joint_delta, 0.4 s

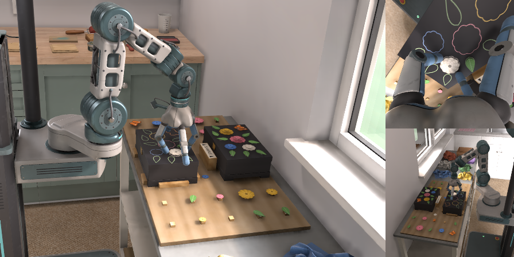R joints 54 -69 -2 136 0 46 14, 403 -66 116, 0 0 -100, 100 2 0, 49, tips 0 -34 158, 124 0 138, 0 34 158, -124 0 138. Torso joints 536. Base. Camera 45 -1431 837, 26 87 -42, 96 -26 7

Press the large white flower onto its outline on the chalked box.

R501497488501500510503507t500498499i499500500m500503500r501500501 B500500500
